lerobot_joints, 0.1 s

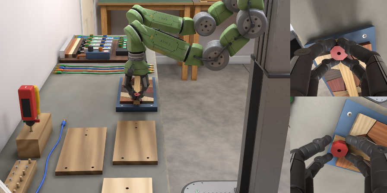R joints -3 -23 62 66 132 132 22, 453 -179 69, 0 0 -100, -38 93 0, 22, tips 19 -19 147, 18 19 146, -18 19 147, -18 -20 147. L joints -10 -12 42 81 56 -142 -131, 451 129 68, 0 0 -100, 95 -30 0, 1, tips 22 5 145, 18 -13 148, -18 -4 145, -18 12 146. Torso joints 806. Base. Camera 424 1557 679, 0 -92 -40, -100 0 0
{"right_j1.pos": -2.8, "right_j2.pos": -23.0, "right_j3.pos": 62.0, "right_j4.pos": 65.6, "right_j5.pos": 131.8, "right_j6.pos": 132.1, "right_j7.pos": 22.2, "right_grip.pos": 18, "right_thumb_x.pos": 18.8, "right_thumb_y.pos": -19.0, "right_thumb_z.pos": 146.6, "right_index_x.pos": 18.4, "right_index_y.pos": 19.4, "right_index_z.pos": 146.1, "right_middle_x.pos": -18.4, "right_middle_y.pos": 19.2, "right_middle_z.pos": 146.8, "right_ring_x.pos": -18.4, "right_ring_y.pos": -19.5, "right_ring_z.pos": 146.6, "left_j1.pos": -10.4, "left_j2.pos": -12.4, "left_j3.pos": 41.7, "left_j4.pos": 80.8, "left_j5.pos": 55.8, "left_j6.pos": -142.4, "left_j7.pos": -131.1, "left_grip.pos": 1, "left_thumb_x.pos": 21.5, "left_thumb_y.pos": 4.7, "left_thumb_z.pos": 145.1, "left_index_x.pos": 18.4, "left_index_y.pos": -12.5, "left_index_z.pos": 148.1, "left_middle_x.pos": -18.4, "left_middle_y.pos": -3.9, "left_middle_z.pos": 144.9, "left_ring_x.pos": -18.4, "left_ring_y.pos": 12.2, "left_ring_z.pos": 146.4, "t1.pos": 806.0, "forward.pos": 0.0, "left.pos": 0.0, "turn_left.pos": 0.0}

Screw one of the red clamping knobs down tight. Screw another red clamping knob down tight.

{"right_j1.pos": -3.0, "right_j2.pos": -22.9, "right_j3.pos": 61.6, "right_j4.pos": 65.9, "right_j5.pos": 131.9, "right_j6.pos": 131.8, "right_j7.pos": 22.8, "right_grip.pos": 18, "right_thumb_x.pos": 18.8, "right_thumb_y.pos": -19.0, "right_thumb_z.pos": 146.6, "right_index_x.pos": 18.4, "right_index_y.pos": 20.0, "right_index_z.pos": 145.8, "right_middle_x.pos": -18.4, "right_middle_y.pos": 19.7, "right_middle_z.pos": 147.1, "right_ring_x.pos": -18.4, "right_ring_y.pos": -19.4, "right_ring_z.pos": 146.7, "left_j1.pos": -10.3, "left_j2.pos": -12.3, "left_j3.pos": 41.7, "left_j4.pos": 80.8, "left_j5.pos": 55.8, "left_j6.pos": -142.5, "left_j7.pos": -131.4, "left_grip.pos": 0, "left_thumb_x.pos": 18.1, "left_thumb_y.pos": 7.8, "left_thumb_z.pos": 146.0, "left_index_x.pos": 18.4, "left_index_y.pos": -6.6, "left_index_z.pos": 145.5, "left_middle_x.pos": -18.4, "left_middle_y.pos": -8.4, "left_middle_z.pos": 146.5, "left_ring_x.pos": -18.4, "left_ring_y.pos": 10.7, "left_ring_z.pos": 146.6, "t1.pos": 806.0, "forward.pos": -0.1, "left.pos": -0.1, "turn_left.pos": 0.0}
